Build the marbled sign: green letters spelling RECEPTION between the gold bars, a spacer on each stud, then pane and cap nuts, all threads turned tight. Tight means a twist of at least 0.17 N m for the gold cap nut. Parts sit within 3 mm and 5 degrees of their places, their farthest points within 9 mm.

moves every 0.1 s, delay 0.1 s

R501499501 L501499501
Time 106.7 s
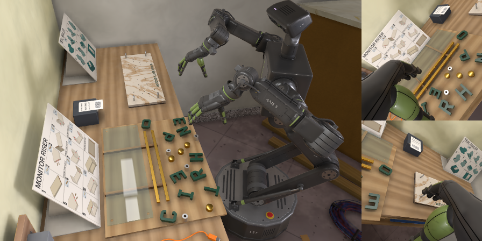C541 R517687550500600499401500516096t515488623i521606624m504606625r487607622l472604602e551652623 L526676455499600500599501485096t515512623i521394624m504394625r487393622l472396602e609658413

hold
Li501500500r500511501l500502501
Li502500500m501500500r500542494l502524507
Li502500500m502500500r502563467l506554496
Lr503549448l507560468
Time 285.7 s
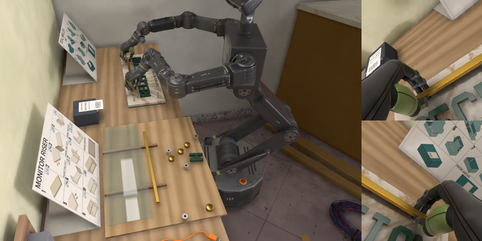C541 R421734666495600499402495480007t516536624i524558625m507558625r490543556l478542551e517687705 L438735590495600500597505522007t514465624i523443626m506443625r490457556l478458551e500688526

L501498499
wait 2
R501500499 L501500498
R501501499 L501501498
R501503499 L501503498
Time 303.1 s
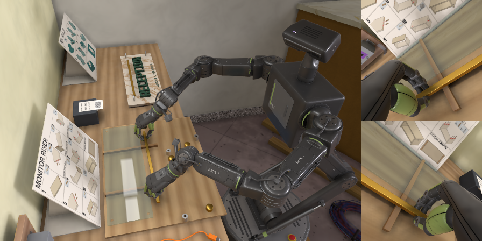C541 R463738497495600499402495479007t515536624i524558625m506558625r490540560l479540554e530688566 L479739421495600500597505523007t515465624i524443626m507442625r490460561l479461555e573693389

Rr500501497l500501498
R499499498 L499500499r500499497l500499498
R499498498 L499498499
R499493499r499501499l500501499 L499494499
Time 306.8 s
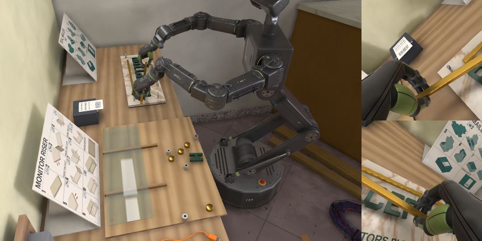C541 R453723635495600499400495499007t515536624i524558625m506558625r490542556l478542551e535680692 L454724557495600501600505502007t515465624i524443626m507442625r490457556l478459551e539685507

B500488496
hold
hold
hold
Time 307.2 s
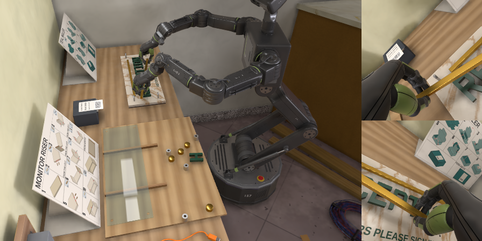C541 R454723640495600500400495500007t515536624i524558625m506558625r490542556l478542551e535680695 L454724563495600501600505501007t515465624i524443626m507443625r490457556l478459551e538685511

hold
hold
R501499505500499500500 L503499505500499500500
R500499510500498500500 L505499510500498500500
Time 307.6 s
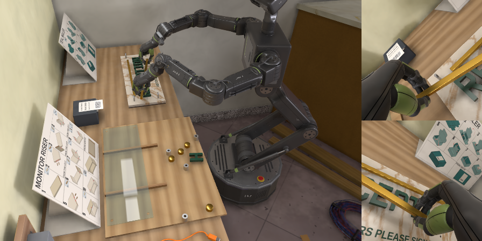C541 R454723640495600500400495500007t515536624i524558625m506558625r490542556l478542551e536680696 L454724563495600501600505501007t515465624i524443626m507443625r490457556l478459551e538685511

R499500518500497500500 L508500518500497500500
R498501525499496500500 L511501526500496500500
R497502530499494500500 L513501531499494500500
R496502533500493501500 L514501534499494500500
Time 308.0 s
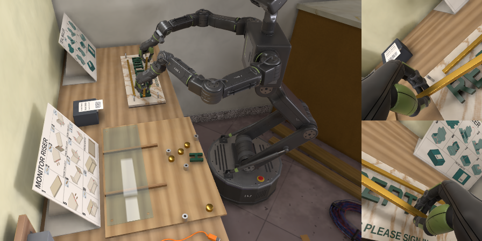C541 R453723649496600499400496495007t515536624i524558625m506558625r490542556l478542551e539681702 L457725571495600501600505507007t515465624i524443626m507443625r490457556l478459551e535686516

R497502533500494501500 L513501535500494500500
R497502532500494500500 L514502534500494500500e489498525
R497503531500494500500e509501512 L514502533500494500500
R497504528500494500500 L512503531499494500500
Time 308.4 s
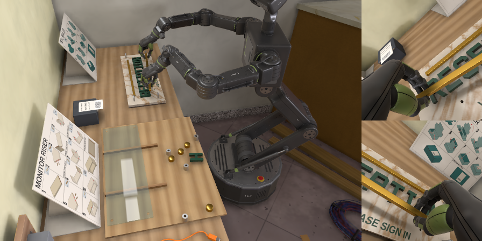C541 R451725663496600499401496485007t515536624i524558625m506558625r490542556l478542551e543683709 L463726587495600500599505516007t515465624i524443626m507443625r490457556l478459551e531685526

R498507523500495500500 L510507525500495500500
R499512516500497500500t503520492i497488495 L508512517500497500500
R500514507 L504515508
R501515502 L502515502500499500500
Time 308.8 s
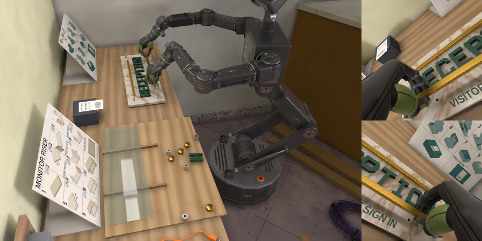C541 R450730672496600498402495479007t515536624i524558625m506558625r490542556l478542551e545685711 L467730597495600499597505522007t515465624i524443626m507443625r490457556l478459551e529688534

R501511499 L501512499
R501506499 L501507499
R501502499 L501502499
hold
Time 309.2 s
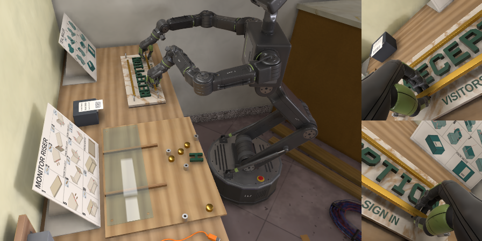C541 R450735672496600498402496479007t515536624i523558625m506558625r490542556l478542551e545687711 L467736597495600499597505523007t515465624i524443626m507443625r490457556l478459551e529690534

hold
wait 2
R502497499 L502497498
R503496499 L503497498
R503496499 L503497499t501482493i499510496
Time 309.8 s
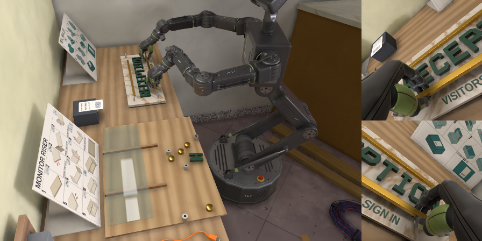C541 R450734672496600498402495479007t515536624i523558625m506558625r490542556l478542551e546687711 L467735597495600499597505523007t515465624i524443626m507443625r490457556l478459551e529690534

L502498499
hold
hold
R501499499 L501499499
R501500499 L500500498
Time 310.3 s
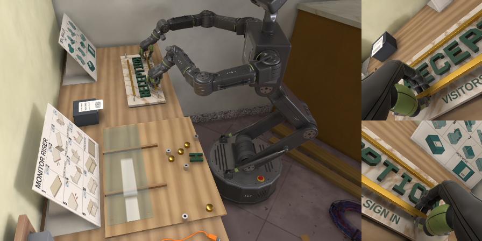C541 R450734672496600498402495479007t515536624i523558625m506558625r490542556l478542551e546687711 L467735597495600499597505523007t515465624i525443625m507443625r490457556l478459551e529690534

R500501498 L499502498
R500502498 L499504498
R500503498 L500504498
R500502498 L500503498
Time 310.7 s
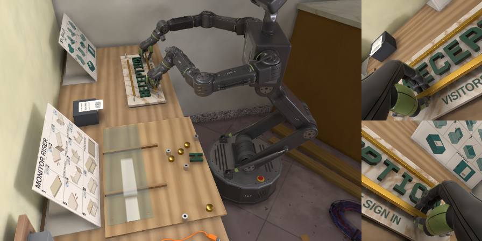C541 R450736672496600498402495479007t515536624i523558625m506558625r490542556l478542551e545688711 L467737597495600499597505523007t515465624i525443625m507443625r490457556l478459551e529691534

R501501499
R501500499 L501500499501501500500
L501500499
R500499498t502520492i498489496m500490495 L500500499
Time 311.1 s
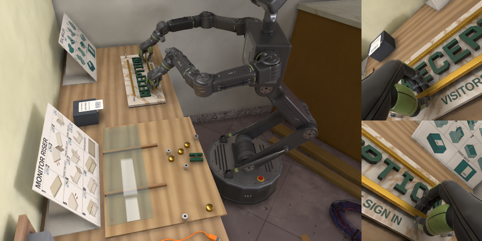C541 R450737672496600498402495479007t515536624i523558625m506558625r490542556l478542551e545688710 L466738597496600500597504522007t515465624i525443625m507443625r490457556l478459551e530691533

R501499499
R502499500 L502499500
R503498500 L503499500
R503498499 L503499499
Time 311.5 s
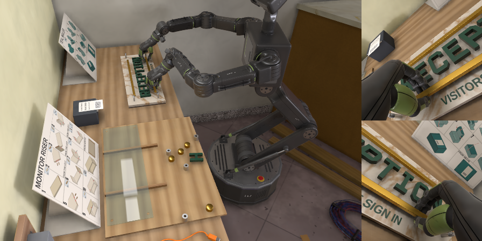C541 R450737672496600498402495479007t515536624i523558625m507558625r490542556l478542551e545688710 L467738597495600500597504522007t515465624i525443625m507443625r490457556l478459551e530692533

R502499498
R500499498 L500499498
R499499498
L500499499
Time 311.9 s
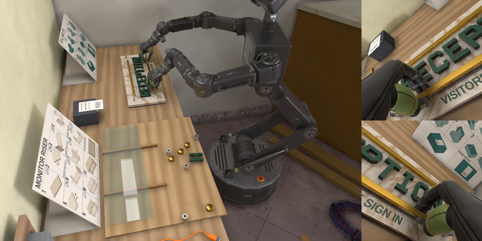C541 R450737672496600498402495479007t515536624i523558625m507558625r490542556l478542551e545689710 L466738596495600500597504522007t515465624i525443625m507443625r490457556l478459551e530692533

R502499500 L501499500
L502499500t501481493m499508496
hold
R500499498 L501499498
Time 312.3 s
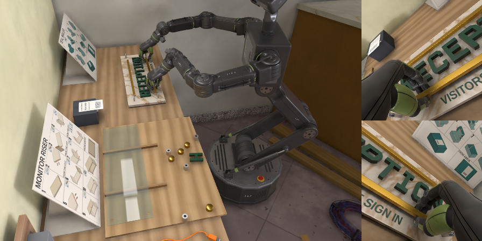C541 R450737672496600498402495479007t515536624i523558625m507558625r490542556l478542551e545689710 L467738597495600500597504522007t515465624i525443625m506443625r490457556l478459551e530692533

R501500499 L500500499
L501500499
hold
L501500499
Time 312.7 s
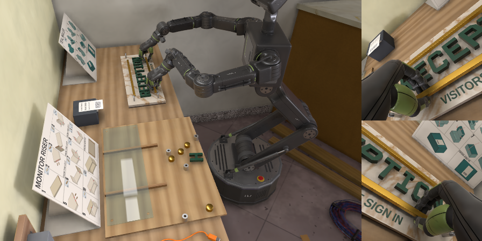C541 R450737672496600498402495479007t515536624i523558625m507558625r490542556l478542551e545689710 L467739597495600500597504522007t515465624i525443625m506443625r490457556l478459551e530692533

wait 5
R501499500
hold
hold
R501501500 L501500499
R501502500 L501502499
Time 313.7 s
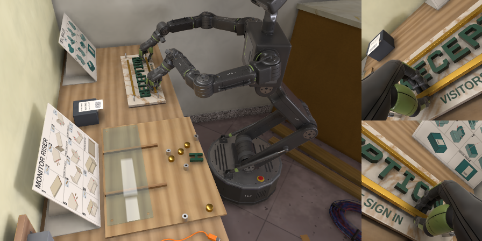C541 R450738672496600498402495479007t515536624i523558625m507558625r490542556l478542551e545689710 L467739597495600500597504522007t515465624i525443625m506443625r490457556l478459551e530692533

R501503499 L501503499
R501504499 L501503499
hold
hold
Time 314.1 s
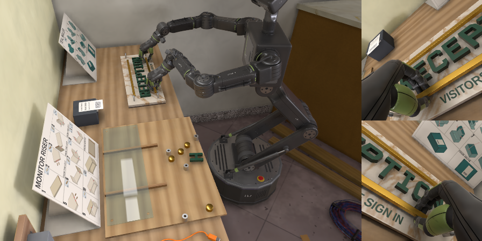C541 R450738672495600498402495479007t515536624i523558625m507558625r490542556l478542551e545689710 L467739597495600500597505522007t515465624i525443625m506443625r490457556l478459551e530693533

R501501500t501510497i499494498m500495498 L501501499t501491497i498505498m500504498
R501498500t500499500i500499500m500499500 L501498500499500500500t500501500i500501500m500501500
Rt500498500i500502500m500502500 L501497500t500502500i500498500m500498500
Rt500496500i500504500m500504500 Lt500504500i501496500m500496500
Ri500504500m500504500
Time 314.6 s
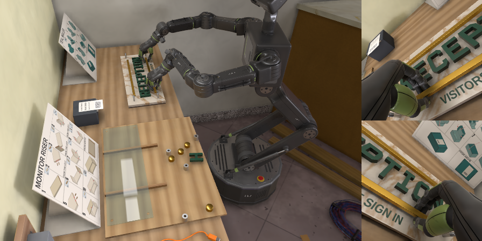C541 R450738672496600498402496479011t515534624i523560626m507560625r490542556l478542551e545689710 L466739597496600499597504522011t515467624i525441626m507441625r490457556l478459551e530692534

R502498499t500497500 Li500496500m500497500r500500501
R501497498 L501497499r500503503l501502503
R501495498r500499502l500499501 L501496498i499498500r500502506l501502505
R501492499r500497503l500498504 L501493499m500499500r500501504l500501504
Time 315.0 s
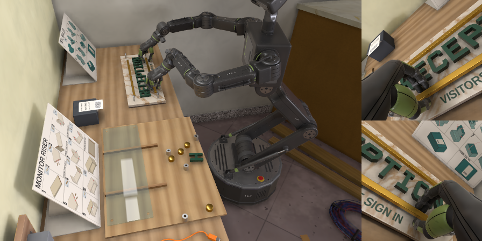C541 R450737672496600498402495479017t515531624i523563626m507563625r490542556l478542551e545689710 L467738597495600499597505522017t515469624i525437625m507437625r490459558l479460553e530692533

R501490499r500499506l500499503 L501490499i499500500r500500503l500500502
R501490499r500499504l501499506 L501490500r500500502l500500502
R501492499 L501493499r500500502
R501495499r500500502l501499504 L501496499r500500502
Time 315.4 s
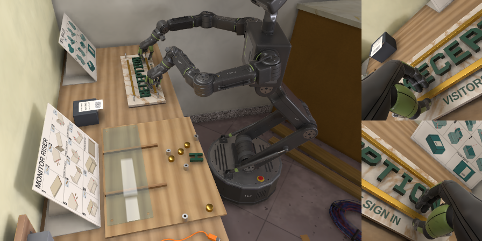C541 R450734672496600498402495479017t515531624i523563626m507563625r490540562l478539557e545688710 L467735597495600499597505522018t515470624i524436625m507437625r490460562l478461557e529690533

R501497499r500500502 Lr500500502l501500502
Rr500500502 Lr500500502
Rr500500502 Lr500500502
Rr500500502 Ll500500501
R503498499501500498500 L503499500501500498500
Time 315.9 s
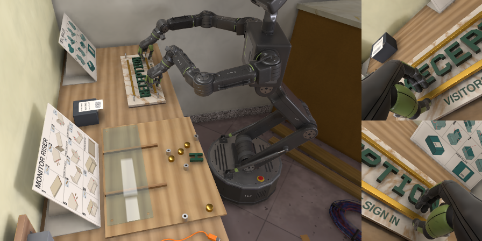C541 R450733672496600498402495479017t515531624i523563626m507563625r490540565l479539560e545687710 L467734597495600499597505522018t515470624i524436625m507437625r490460566l479461559e529690533

R504498499501500496500 L504499500501500496500
R506498498502500494500 L506499501502499493500
R508499498503499492500 L507499503503499491500
R507501499502499493500 L507500503502500493500
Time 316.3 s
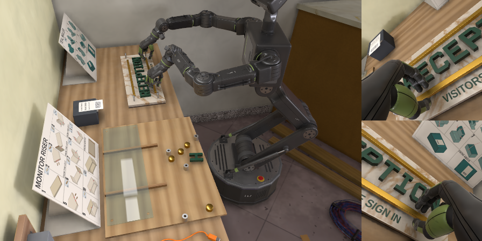C541 R452733672503600500402503479017t515531624i523563626m507563625r490540566l479539560e544686708 L468735597503600502597496523018t515470624i524436625m507437625r490460566l478461559e529690535

R505503499502500495500 L505503501501500495500
R503504499 L503505500e499501503
R502506499e498499498 L501506499e500499500
R501506499 L501506499e500503501
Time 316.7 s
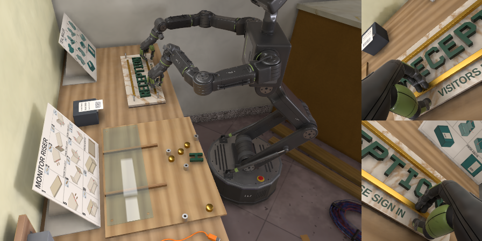C541 R453735672509600502403509479017t515531624i523562625m507563625r490540566l479539560e543685707 L470736598510599503597490523018t515470624i524437625m507437625r490460566l478461559e529690535

R502507500500500499500i501502500 L502507499e500503501
R502505500 L501505499e500502501
R502501500m499501500 L501501499i500498501
R501494499 L501494499
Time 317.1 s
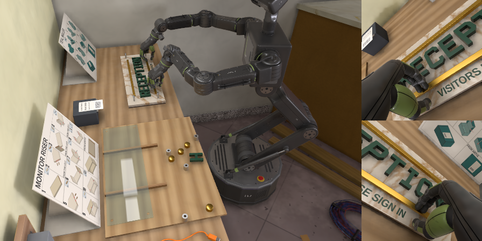C541 R453735672509600502403509479017t515531624i524563625m507563625r490540566l479539560e543685707 L470737598509600503597491523017t515470624i524438625m507437625r490460566l478461559e529690535

R501487499i501502501 L502487499i500497501
R501484499i500501500 L502485499i500499500
R502487499 L502488499
R502493499i499499500 L501493499
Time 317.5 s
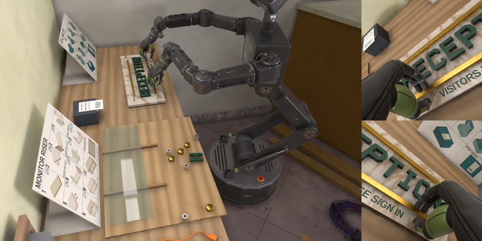C541 R453731672510600502403510478018t515531624i524564625m506564625r490540566l479539560e542683707 L470732598510599503597490523018t515470624i524436626m507437625r490460566l478461559e529688535

L501497499i500501500
hold
hold
R501495499t500493500i500506500m500506500 L501495499
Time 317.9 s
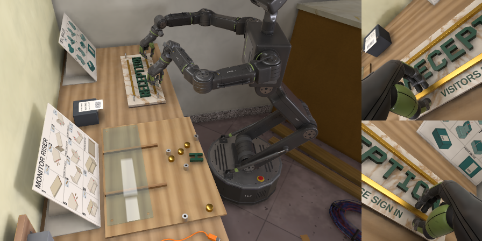C541 R453730672510599502403510478018t515531624i523563626m506564625r490540566l479539560e542683707 L470731598510599503597490523018t515470624i523437626m507437625r490460566l478461559e529688535

R501491499t500492500i500507500m500507500 L501490499
R501486499 L501484499
R501483499 L501481499
R501484499 L501483499
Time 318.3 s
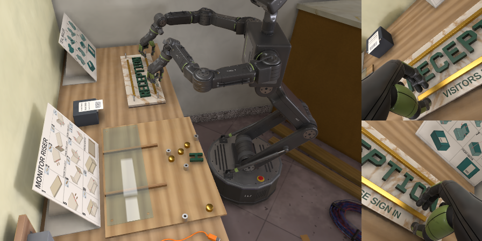C541 R453725672510599502403510478032t515523624i523570626m506571625r490540566l479539560e542681707 L470726598510599503597490523018t515470624i523437626m507437625r490460566l478461559e528685535

R501489499 L501488499
R501494499 L501493499
hold
hold
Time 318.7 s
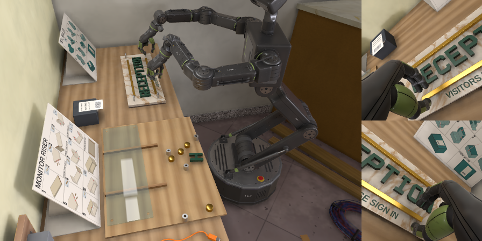C541 R453723672510599502403510478033t515523624i523570626m506571625r490540566l479539560e542680707 L470723598510599503597490523018t515470624i523437626m507437625r490460566l478461559e528684536

B500501500
B499505501
B497512504
B495522507
B492531509
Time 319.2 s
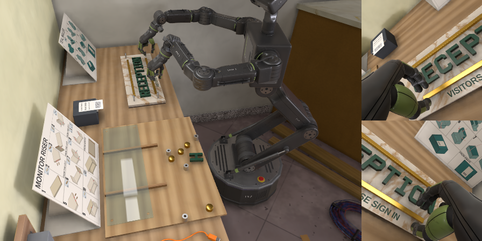C541 R454723668510599502403510478033t515523624i523570626m506571625r490540566l479539560e542680701 L471723594510599503597490524018t515470624i523437626m507437625r490460566l478461559e530684529

B490539511
B489545513
R502498500 B487551515
B485557516
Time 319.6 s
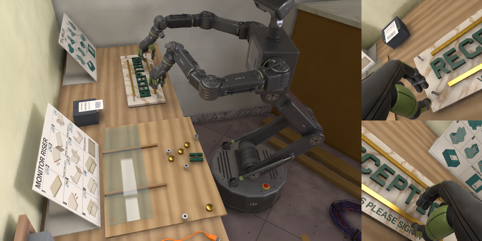C541 R456723643510600503404510474033t515523624i523570626m506571625r490540566l479539560e543680679 L476723570510599504596490527018t515470624i523437626m507437625r490460566l478461559e538684507

B484561517
B484564518
B483565519
B483566520
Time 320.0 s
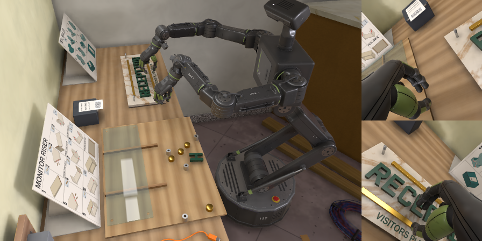C541 R462722607510599503405510469033t515523624i523570626m506571625r490540566l479539560e547680647 L485723536509599504594490532018t515470624i523437626m507437625r490460566l478461559e551684475

B483566519
B484564518
B484561518
B485557517
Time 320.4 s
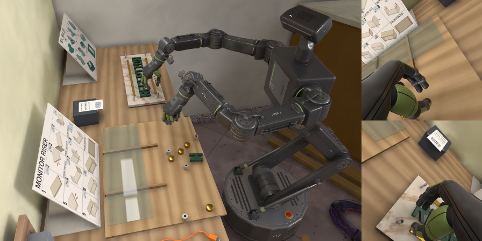C541 R469722570509599504407510464033t515523624i523570626m506571625r490540566l479539560e552680615 L497723499509599505592490537018t515470624i523437626m507437625r490460566l478461559e566684443

B487552515
B489546513
B490538511
B492530509
